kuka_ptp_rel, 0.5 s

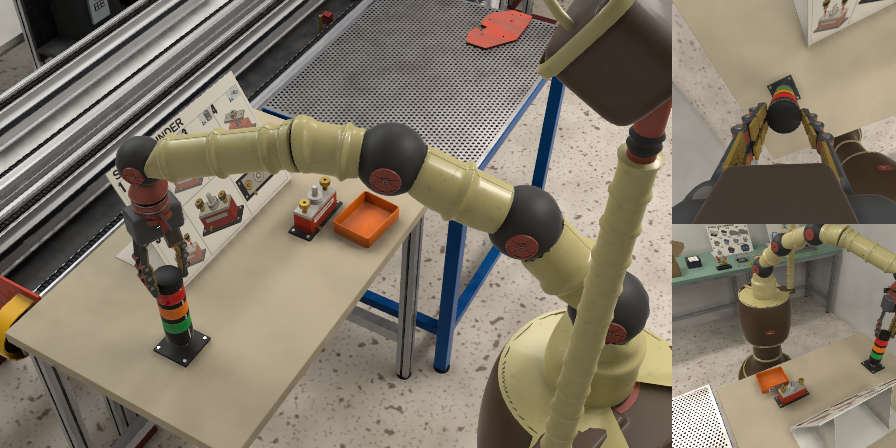R joints -34 44 11 50 0 74 41, 682 436 212, 1 0 -100, -13 -99 0, 53. Torso joints 177. Base. Camera -318 938 1383, 52 -49 -70, -69 -72 -2

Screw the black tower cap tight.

PTP_REL {A1 -0.10, A2 0.10, A3 -0.01, A4 -0.13, A5 -0.28, A6 0.12, A7 59.64}
GRIP(44.0)
